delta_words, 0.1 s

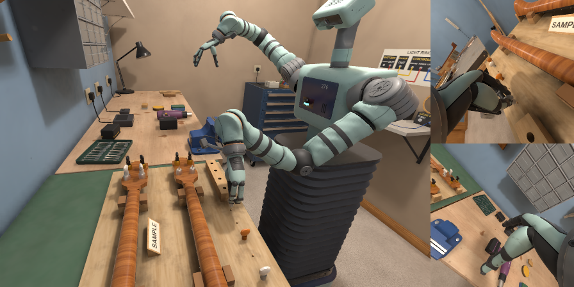R -36 65 1004, 0 100 0, -96 0 -27, 81, tips 13 -10 103, 18 89 104, 3 90 105. L 68 364 442, 0 100 0, -27 0 96, 4, tips 13 -30 104, 20 -46 106, 5 -47 105. Base. Camera 423, 2 42 91, 100 -6 0

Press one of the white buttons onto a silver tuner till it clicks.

R right 0 L left 3 up 37 away 3 cw 4 close 4t501491497i499506498m500504498 B500500500
